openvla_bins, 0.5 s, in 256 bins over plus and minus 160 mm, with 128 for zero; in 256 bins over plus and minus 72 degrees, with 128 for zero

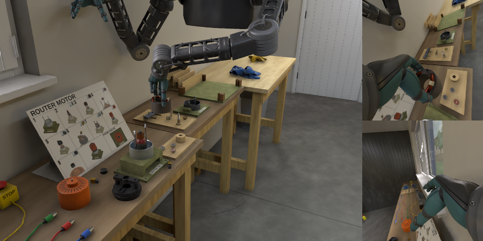R -344 -401 1293, 20 89 -40, -82 -7 -56, 96, tips 15 -12 123, 21 106 124, 4 106 125, -13 107 122. L -81 -83 1366, 0 92 40, 29 38 -88, 74, tips 15 -4 125, 24 -93 126, 6 -93 125, -11 -43 56. Base. Camera 1548, -1 -92 -40

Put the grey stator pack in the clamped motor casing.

128 128 128 128 128 128 255 128 128 128 128 128 128 128 128 128 128 128 128 128 128 128 128 128 128 158 128 128 128 128 128 128 128 128 128 128 128 128 225 128 128
